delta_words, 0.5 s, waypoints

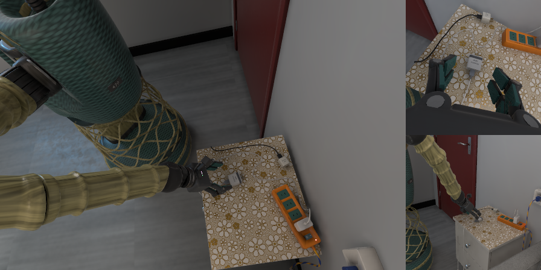R -54 809 242, 60 78 20, 31 1 -95, 78. Camera 891, -13 88 45, 99 14 0

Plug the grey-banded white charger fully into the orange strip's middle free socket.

R right 37 down 51 away 6 tipaway 0 close 18
